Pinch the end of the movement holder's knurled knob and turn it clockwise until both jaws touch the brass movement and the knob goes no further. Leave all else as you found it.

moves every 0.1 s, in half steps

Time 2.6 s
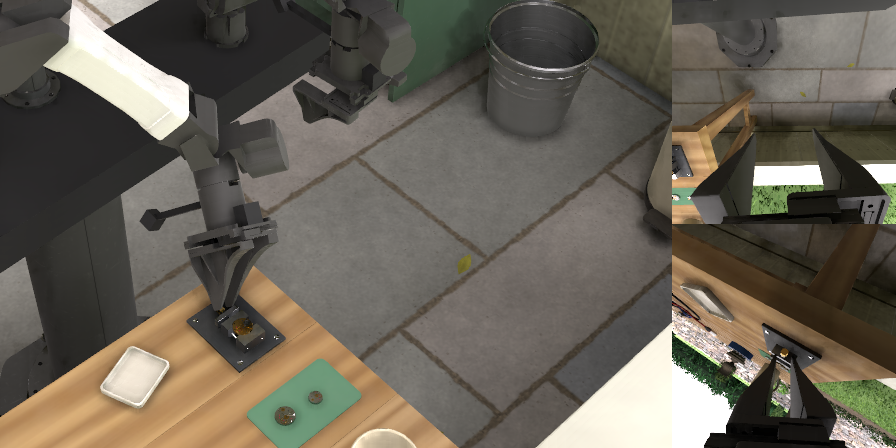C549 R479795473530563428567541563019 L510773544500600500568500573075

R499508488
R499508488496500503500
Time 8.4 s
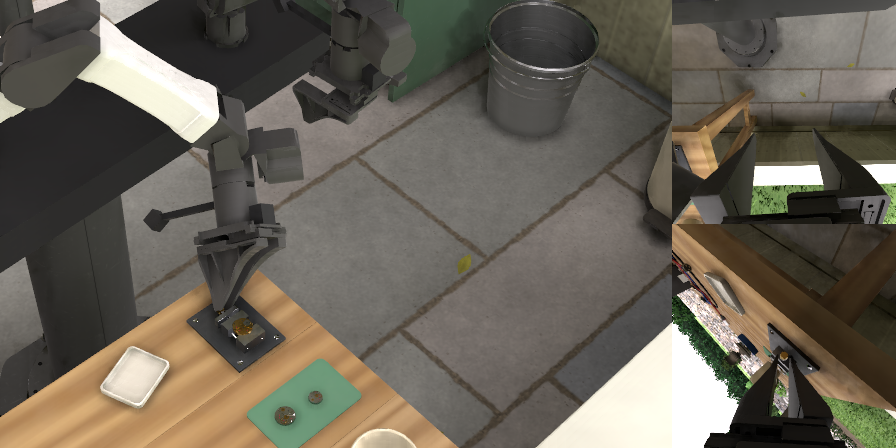C549 R479797473519555418558561554015 L510773544500600500568500573075

R495508497493500508500
R495508497
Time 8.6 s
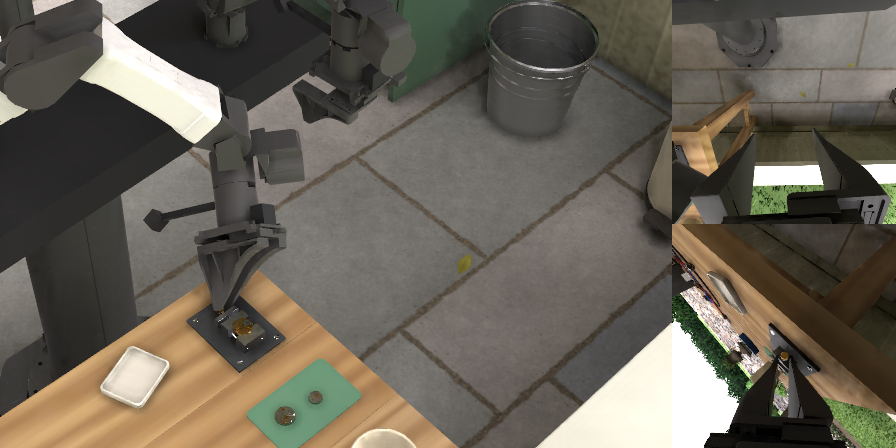C549 R478797473519554418557562554015 L510773544500600500568500573075

hold
hold
R497508496498500504495
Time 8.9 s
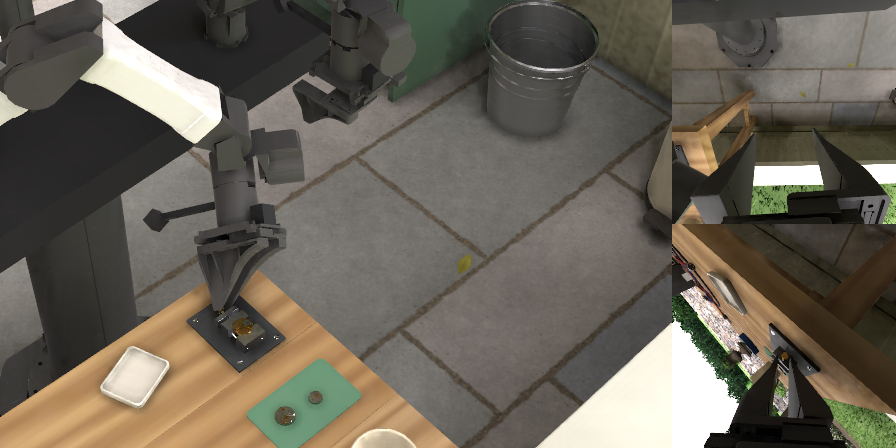C549 R478797473519554418557562554015 L510773544500600500568500573075

hold
R498508499498500504496
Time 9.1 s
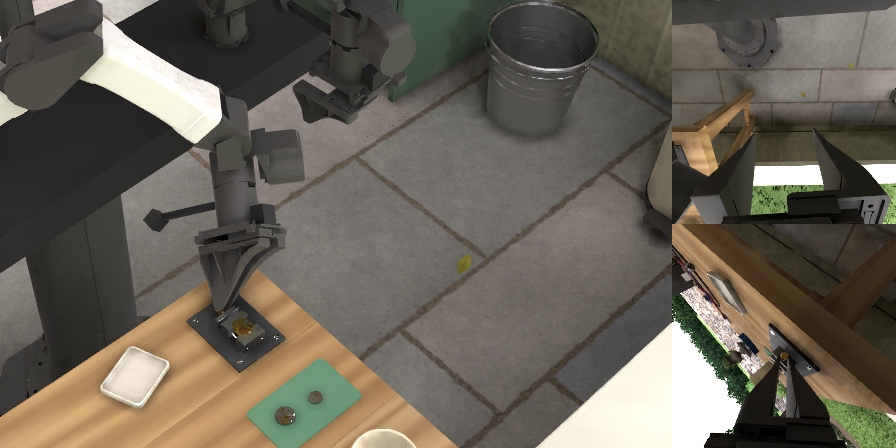C549 R478797473519554418557562554010 L510773544500600500568500573075

R496508498496500503497
hold
hold
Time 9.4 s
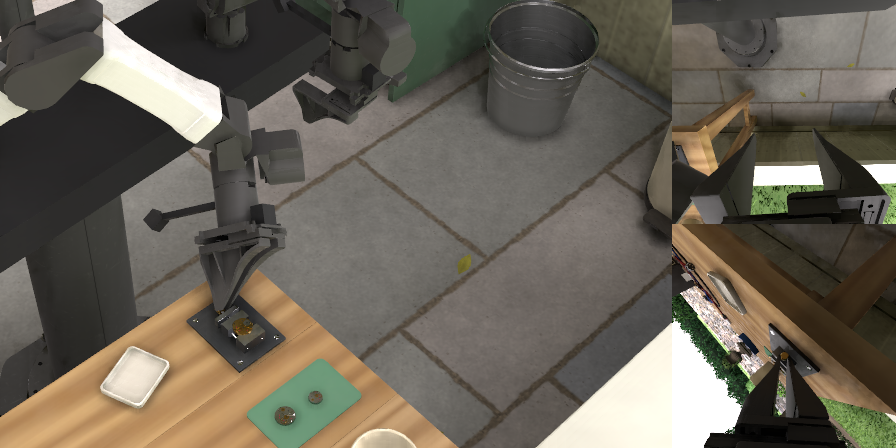C549 R478797473519554418557562554009 L510773544500600500568500573075

R498504495506500494500
R500496491520500479500
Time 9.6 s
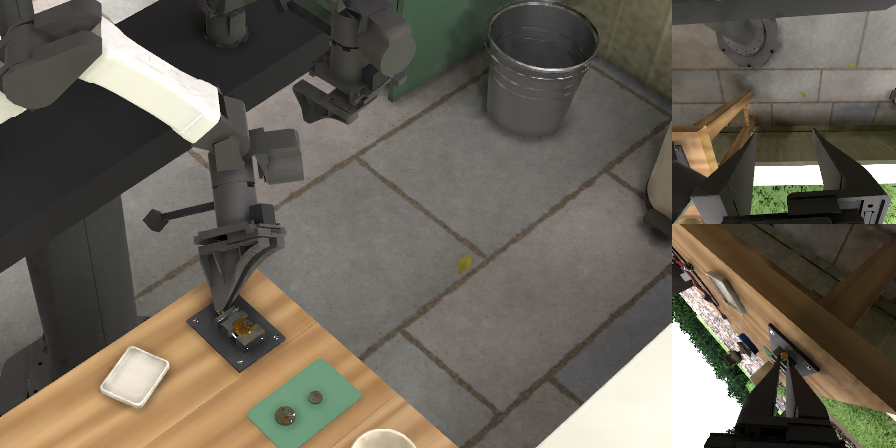C549 R478796473519554418558561554009 L510773544500600500568500573075

R504492493538500459500
R507490492552498446500
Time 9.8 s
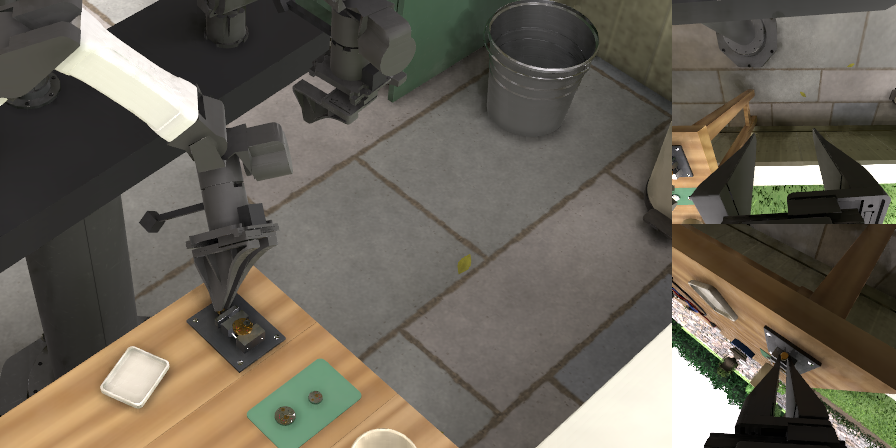C549 R479796473529562427566542562009 L510773544500600500568500573075

R506488494559498437500
R507488495561498433500
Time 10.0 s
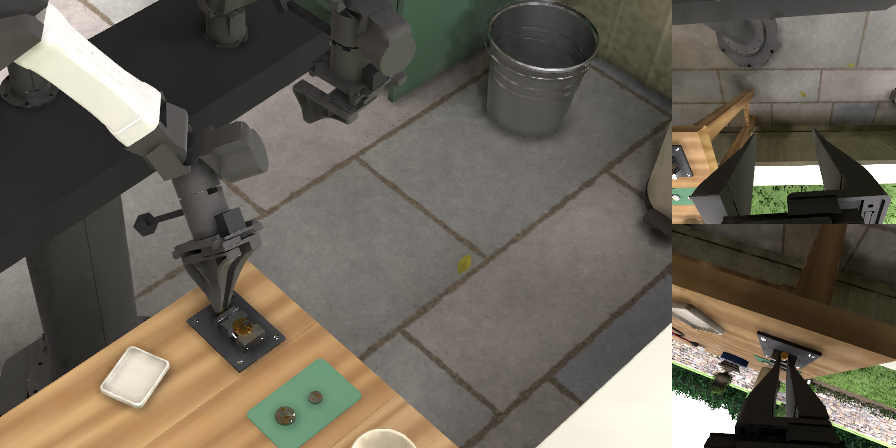C549 R479795472544568441571514569009 L510773544500600500568500573075

R506488494561498430500
R505488496561498430500
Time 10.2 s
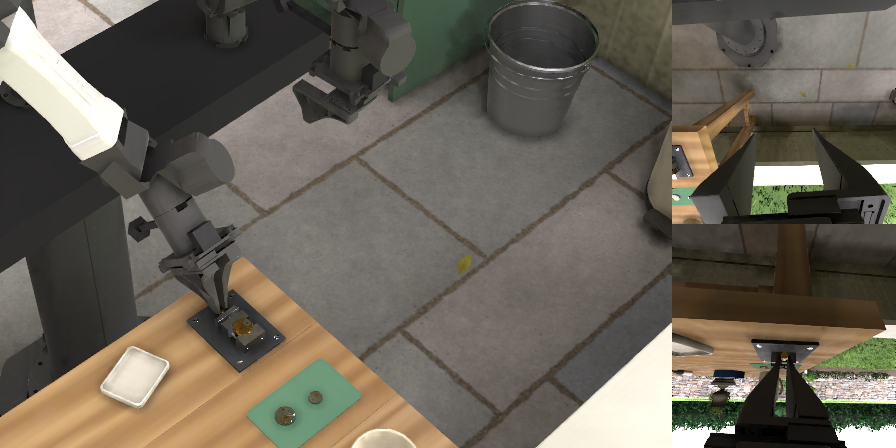C549 R479795472559567455571483569009 L510773544500600500568500573075

R502494496559498434500
R496502498558496436500
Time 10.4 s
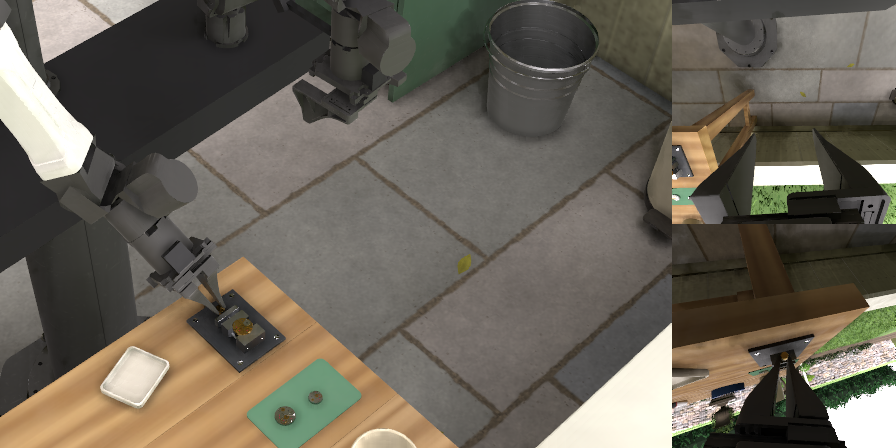C549 R478794472573560468564456563009 L510773544500600500568500573075

R494506499559496437500
R491508500558496438500
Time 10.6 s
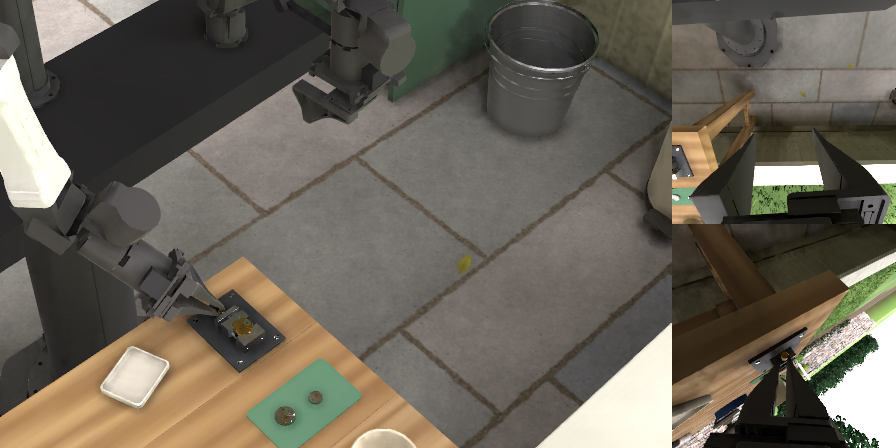C549 R478794471586548480550431552009 L510773544500600500568500573075

R490506501551496448500
R490506501535498464500
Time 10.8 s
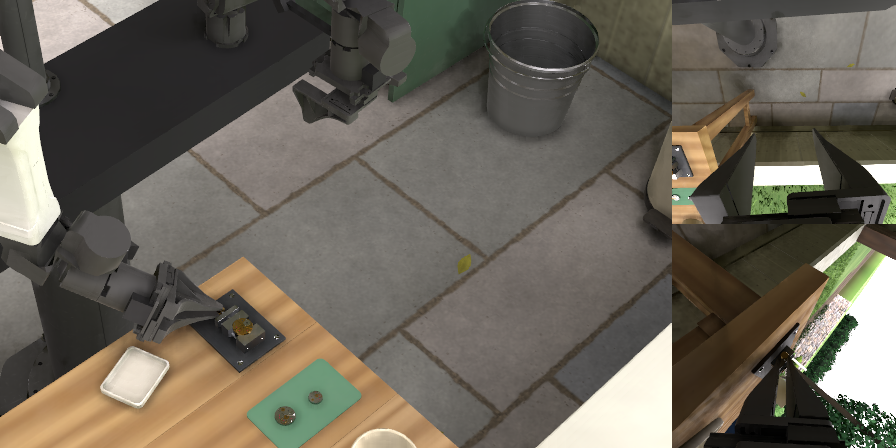C549 R477794472593534489536416540009 L510773544500600500568500573075

R491506500518500483504
hold
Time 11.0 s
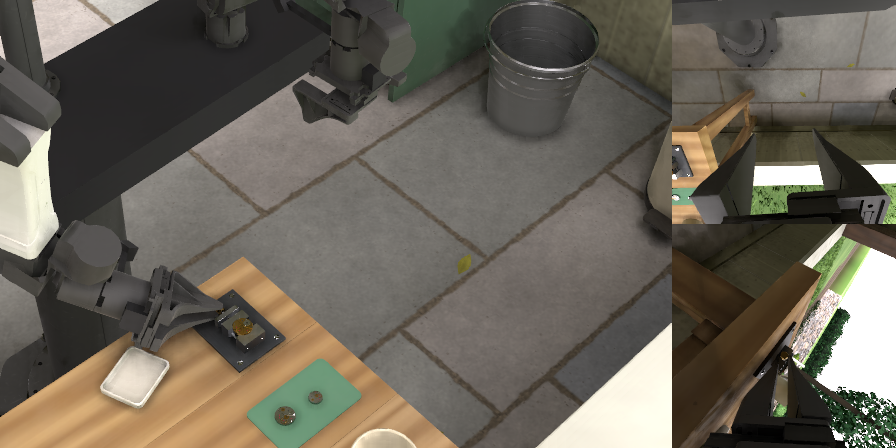C549 R477794472595529490531412536013 L510773544500600500568500573075

hold
hold
R499506502496500507500
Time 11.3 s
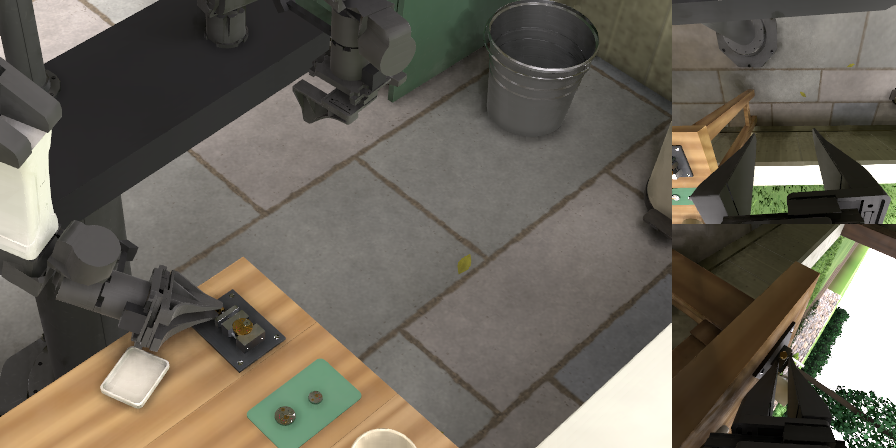C549 R477794472595529490531412536013 L510773544500600500568500573075

R505500503485500515500
R512496499468502530507
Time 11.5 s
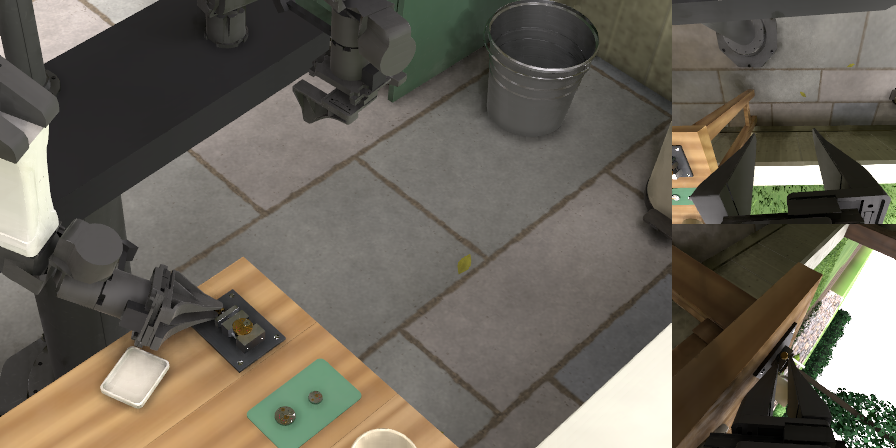C549 R477794472594533489534415540013 L510773544500600500568500573075

R516494500454502548500
R513500498442504560500
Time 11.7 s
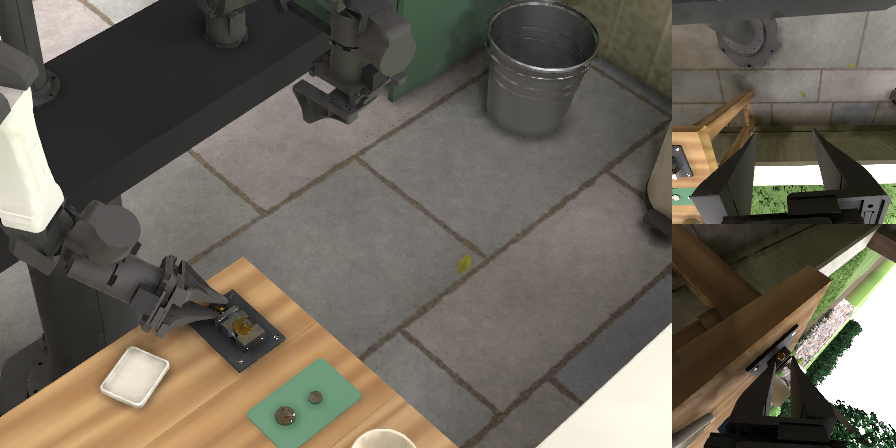C549 R479793473588544483546427551019 L510773544500600500568500573075

R506500497439504562500
R500504496435504565500
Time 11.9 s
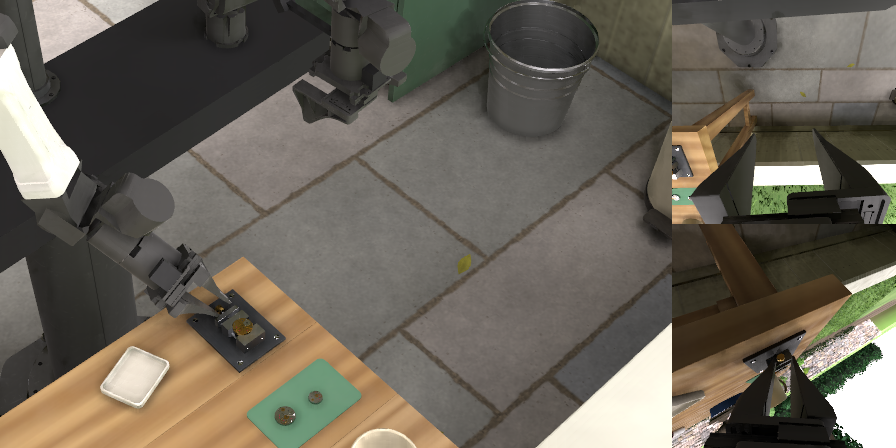C549 R479794473577557473560449562019 L510773544500600500568500573075

R496508495436504568500
R495510497436502568500
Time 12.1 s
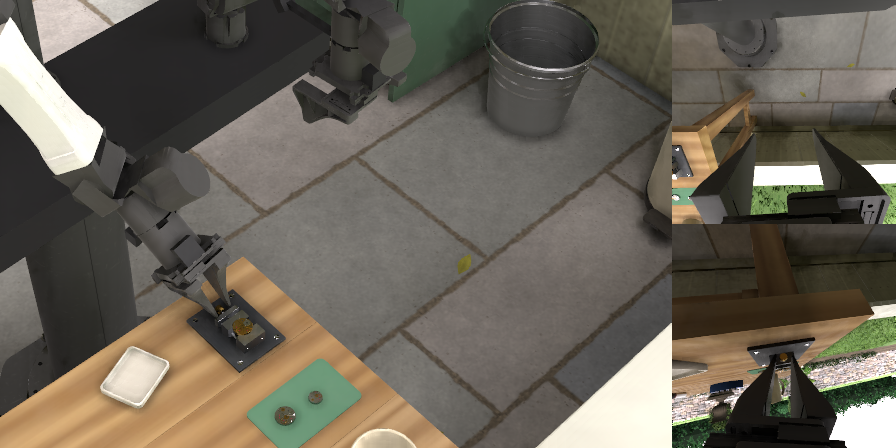C549 R479795472562566458569478569020 L510773544500600500568500573075

R497510501437502566500
R498508504438502564495
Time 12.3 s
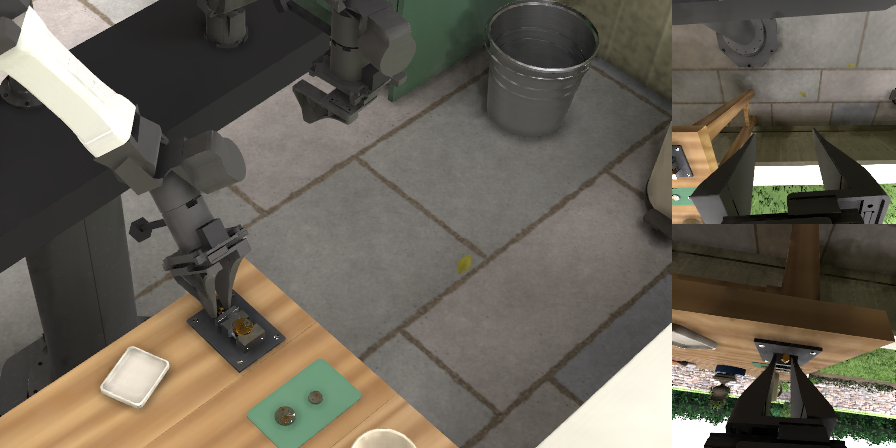C549 R478796472546569444571508569020 L510773544500600500568500573075

R496508503438502564500
R495508502446502557500
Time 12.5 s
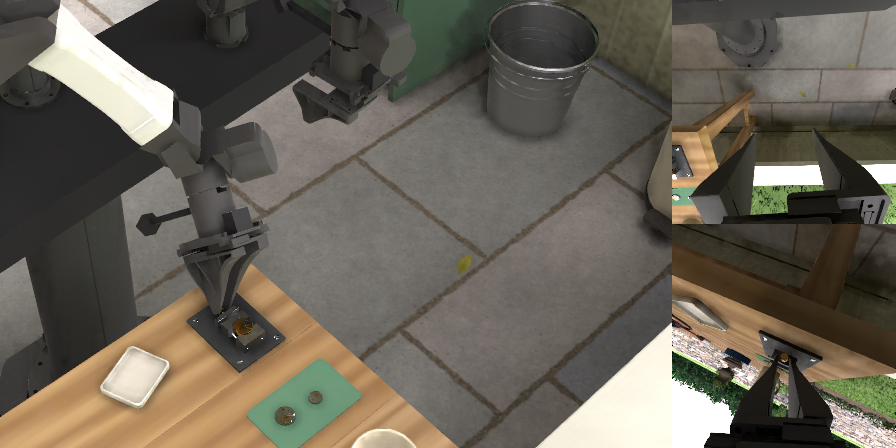C549 R479796473532564430568537564015 L510773544500600500568500573075

R493506501459500546500
R493506501472500530500
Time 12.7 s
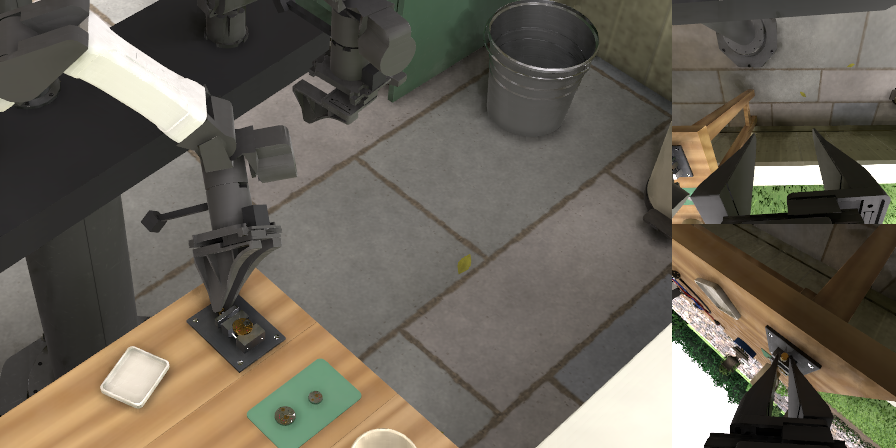C549 R478796473522557421560556557015 L510773544500600500568500573075

R494506499
hold
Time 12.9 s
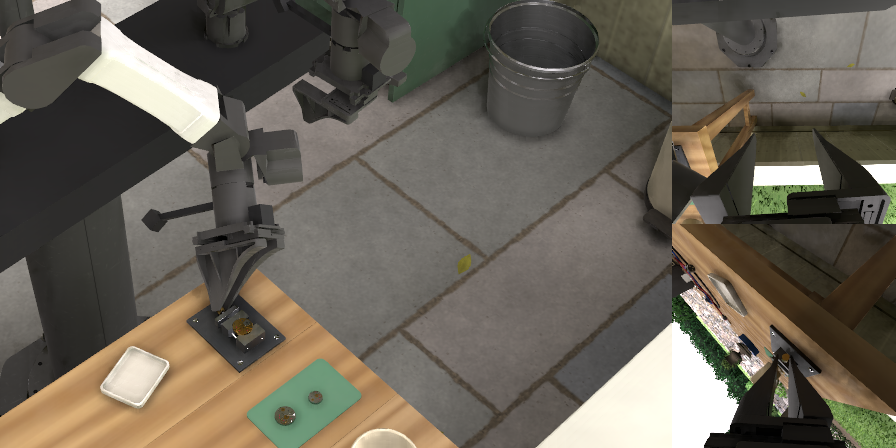C549 R478797473519554418557562554015 L510773544500600500568500573075

hold
R498506499496500503495
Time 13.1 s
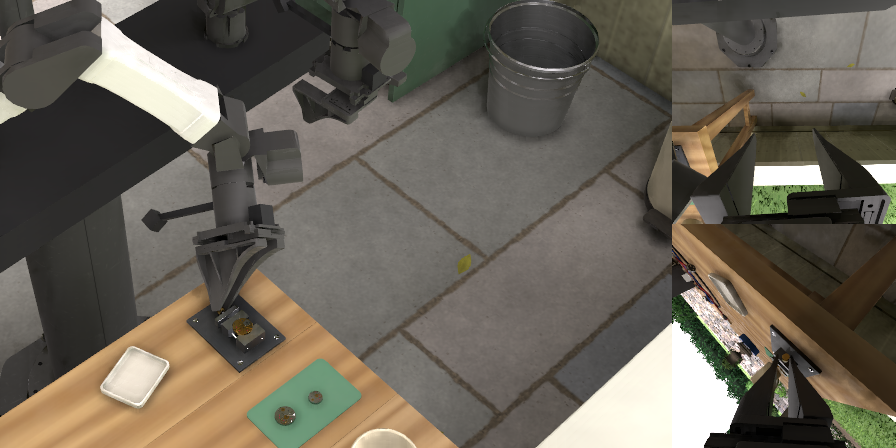C549 R478796473519554418557562554015 L510773544500600500568500573075

hold
hold
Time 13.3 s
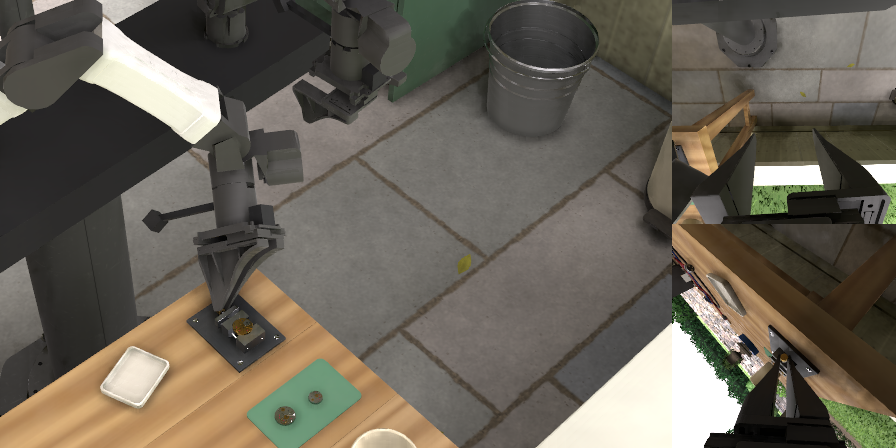C549 R478797473519554418557562554010 L510773544500600500568500573075

R497502496498500504497
hold
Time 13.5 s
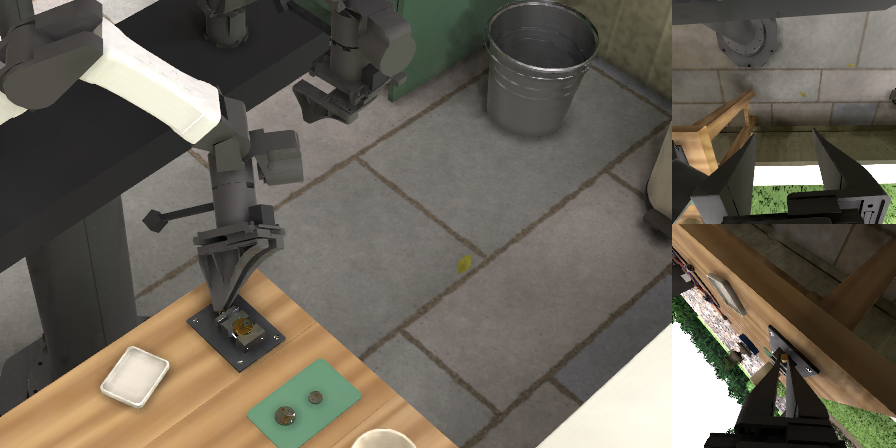C549 R478797473519554418557562554009 L510773544500600500568500573075

hold
R499500497506500494500
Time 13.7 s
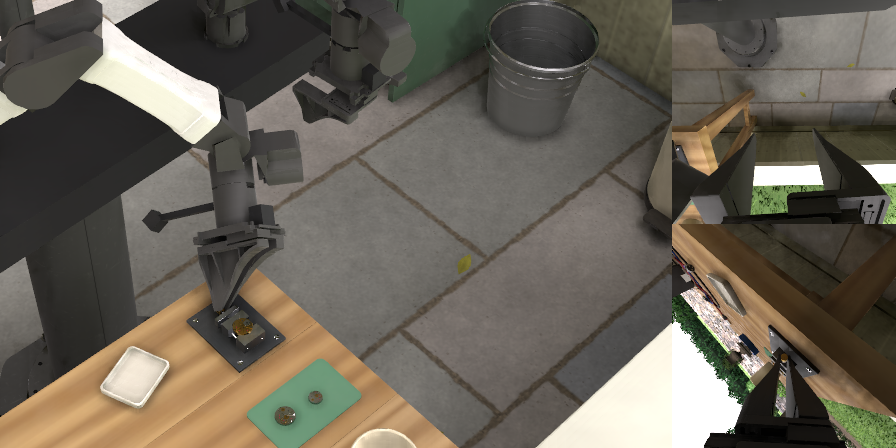C549 R478797473519554418557562554009 L510773544500600500568500573075

R501494494520500479500
R503490495540498460500
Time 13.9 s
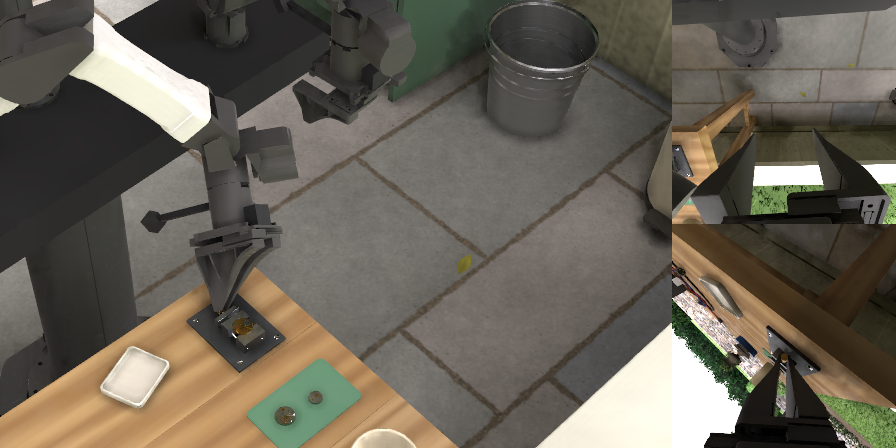C549 R478796473524559423562552559009 L510773544500600500568500573075

R506490494553498445500
R506488494557498437500
